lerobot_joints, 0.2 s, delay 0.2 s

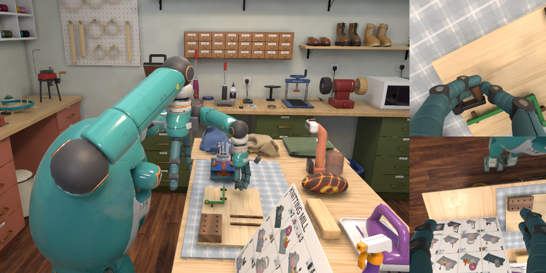R joints 118 88 -58 117 130 -112 -23, 307 -257 1218, 0 0 -100, 0 100 0, 126, tips 0 -75 146, 12 74 147, -12 74 147. L joints 81 70 -63 108 -93 85 -60, 480 232 947, 11 -4 -99, -45 -89 -1, 4, tips 0 12 144, 12 -3 144, -12 -16 146. Torso joints 468. Base. Camera 435 -990 1540, -9 95 -30, 100 9 1
{"right_j1.pos": 118.0, "right_j2.pos": 88.1, "right_j3.pos": -58.0, "right_j4.pos": 117.1, "right_j5.pos": 130.1, "right_j6.pos": -112.2, "right_j7.pos": -23.1, "right_grip.pos": 100, "right_thumb_x.pos": 0.0, "right_thumb_y.pos": -74.9, "right_thumb_z.pos": 145.6, "right_index_x.pos": 11.5, "right_index_y.pos": 73.7, "right_index_z.pos": 146.7, "right_middle_x.pos": -11.5, "right_middle_y.pos": 73.7, "right_middle_z.pos": 146.7, "left_j1.pos": 81.0, "left_j2.pos": 69.5, "left_j3.pos": -62.7, "left_j4.pos": 107.9, "left_j5.pos": -93.1, "left_j6.pos": 84.6, "left_j7.pos": -60.4, "left_grip.pos": 3, "left_thumb_x.pos": 0.0, "left_thumb_y.pos": 12.1, "left_thumb_z.pos": 144.5, "left_index_x.pos": 11.5, "left_index_y.pos": -2.6, "left_index_z.pos": 143.9, "left_middle_x.pos": -11.5, "left_middle_y.pos": -15.8, "left_middle_z.pos": 146.4, "t1.pos": 467.8, "forward.pos": 0.0, "left.pos": 0.0, "turn_left.pos": 0.0}

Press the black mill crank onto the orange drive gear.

{"right_j1.pos": 118.0, "right_j2.pos": 88.1, "right_j3.pos": -58.0, "right_j4.pos": 117.2, "right_j5.pos": 130.1, "right_j6.pos": -112.2, "right_j7.pos": -23.1, "right_grip.pos": 100, "right_thumb_x.pos": 0.0, "right_thumb_y.pos": -74.9, "right_thumb_z.pos": 145.6, "right_index_x.pos": 11.5, "right_index_y.pos": 73.6, "right_index_z.pos": 146.7, "right_middle_x.pos": -11.5, "right_middle_y.pos": 73.6, "right_middle_z.pos": 146.8, "left_j1.pos": 76.5, "left_j2.pos": 76.4, "left_j3.pos": -59.5, "left_j4.pos": 118.4, "left_j5.pos": -100.7, "left_j6.pos": 73.6, "left_j7.pos": -60.0, "left_grip.pos": 0, "left_thumb_x.pos": 0.0, "left_thumb_y.pos": 5.8, "left_thumb_z.pos": 141.9, "left_index_x.pos": 11.5, "left_index_y.pos": -1.8, "left_index_z.pos": 143.6, "left_middle_x.pos": -11.5, "left_middle_y.pos": -7.9, "left_middle_z.pos": 143.5, "t1.pos": 467.8, "forward.pos": 0.0, "left.pos": 0.0, "turn_left.pos": 0.0}
